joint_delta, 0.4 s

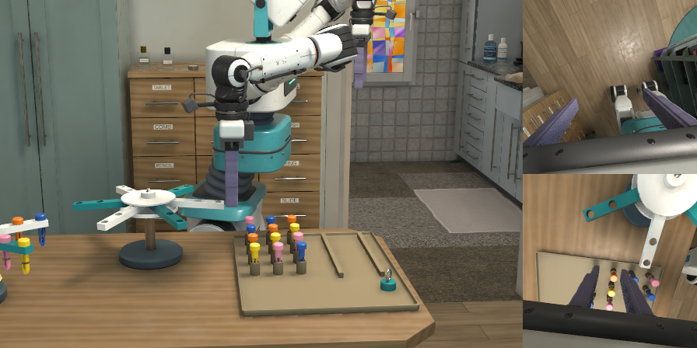R joints 114 22 81 108 68 82 35, 124 -615 159, -1 0 -100, -25 97 0, 42. L joints 139 48 -101 117 130 -98 69, 320 190 292, 0 0 -100, 0 -100 0, 128. Torso joints 356. Base. Camera 495 -2139 620, -19 95 -25, 98 20 0

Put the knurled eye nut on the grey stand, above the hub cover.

R437447588392552503666500 B500500500
